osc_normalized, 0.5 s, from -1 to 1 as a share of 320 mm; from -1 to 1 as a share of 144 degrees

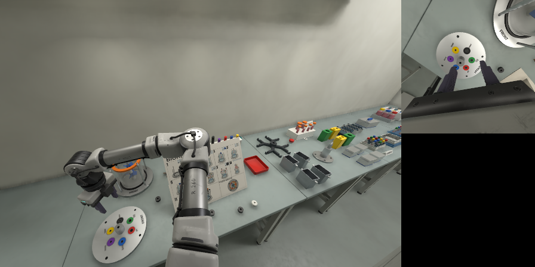R 657 219 160, 0 0 -100, 85 -53 0, 54. Base. Camera 253 -30 698, 78 -28 -56, -34 -94 0

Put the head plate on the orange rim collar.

[-0.134, -0.009, -0.184, 0.001, -0.001, 0.054, 0.02, 0.000, 0.000, 0.000]
